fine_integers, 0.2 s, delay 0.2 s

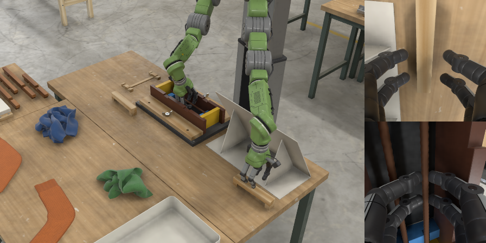R 327 88 55, -35 -10 -93, -90 -25 37, 4, tips 19 -10 146, 18 10 146, -18 10 147, -18 -10 146. L 350 690 92, 0 0 -100, 95 30 0, 44, tips 19 30 146, 18 -30 146, -18 -30 146, -18 30 146. Base. Camera 1127 1676 1273, -35 -72 -60, -90 43 1
32709,8805,5512,22494,-17124,-3268,393,1854,-961,14641,1842,1031,14642,-1842,1006,14663,-1842,-987,14612,34955,68986,9161,18583,25310,-1,4428,1882,3032,14628,1842,-2996,14620,-1842,-2987,14649,-1842,3008,14636,0,0,0

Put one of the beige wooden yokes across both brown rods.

32708,8784,5581,22519,-17141,-3255,0,1854,283,14040,1842,-806,13734,-1842,-1003,13690,-1842,828,13700,34942,68944,8721,18581,25307,0,4445,1882,3042,14625,1842,-3007,14614,-1842,-2978,14625,-1842,3019,14630,1,4,-2
